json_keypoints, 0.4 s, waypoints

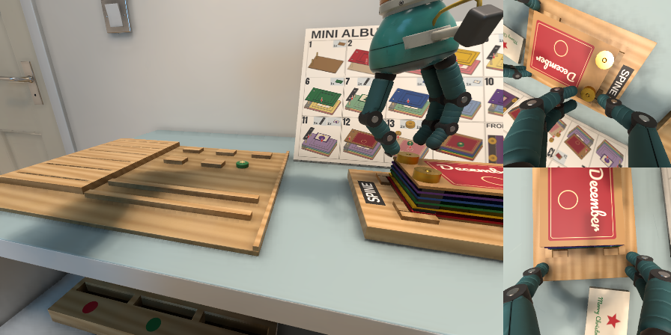R 553 -149 896, -7 37 -93, 97 25 3, 114, tips 0 -66 146, 12 65 147, -12 65 146. L 538 14 946, 13 -20 -97, -55 80 -24, 29, tips 0 24 145, 12 -22 146, -12 -23 146. Base. Head 30 21. Camera 184 47 1018, 81 47 -36, 50 -87 0
{"right": {"points": [561.4, -193.5, 1007.1, 488.5, -166.3, 893.7, 618.1, -132.1, 898.0], "thumb": [0.0, -66.3, 145.6], "index": [11.5, 64.7, 146.8], "middle": [-11.5, 65.0, 146.4]}, "left": {"points": [522.0, 37.8, 1062.4, 524.7, 33.6, 940.0, 551.6, -5.5, 951.7], "thumb": [0.0, 23.8, 145.3], "index": [11.5, -22.0, 146.4], "middle": [-11.5, -22.5, 146.4]}, "base": [0.0, 0.0, 0.000], "head": [0.523, 0.365]}

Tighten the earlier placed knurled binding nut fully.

{"right": {"points": [560.0, -194.1, 1002.6, 489.7, -166.7, 888.5, 616.7, -133.2, 894.0], "thumb": [0.0, -64.1, 146.2], "index": [11.5, 65.5, 146.8], "middle": [-11.5, 64.8, 146.5]}, "left": {"points": [523.4, 37.5, 1056.0, 526.0, 33.5, 933.6, 553.2, -6.0, 945.4], "thumb": [0.0, 23.6, 145.3], "index": [11.5, -22.9, 146.2], "middle": [-11.5, -22.6, 146.4]}, "base": [0.0, 0.1, 0.000], "head": [0.524, 0.364]}
